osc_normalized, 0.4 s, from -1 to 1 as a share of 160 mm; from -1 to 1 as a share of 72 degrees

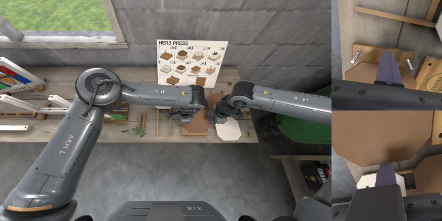R 410 -273 88, 0 -1 -100, 100 0 0, 0. L 410 -95 88, 0 2 -100, 100 0 0, 0. Base. Head 0 69. Camera 216 0 729, 37 0 -93, 0 -100 0

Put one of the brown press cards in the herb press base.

[-0.004, 0.006, -0.186, 0.000, 0.000, 0.000, 1.00, -0.007, 0.003, -0.186, 0.000, 0.000, 0.000, 1.00, 0.000, 0.000, 0.000, 0.000, 0.000]
